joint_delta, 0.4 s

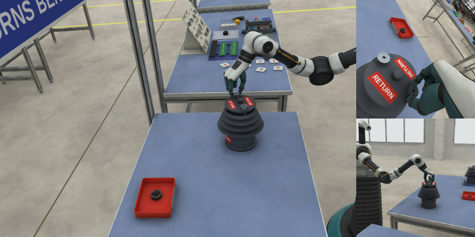R joints 46 33 83 36 -91 -9, 590 -441 222, 0 0 -100, 100 10 0, 10, tips 15 29 124, 18 64 126, 7 44 70, -10 41 62, -21 40 56. Torso joints 348. Base. Camera 1152 620 923, -22 -80 -56, -93 34 -12

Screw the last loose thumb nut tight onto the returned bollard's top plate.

R483453527339496676490t505526491i502472488m500500495r500501495l500501497 B500500500
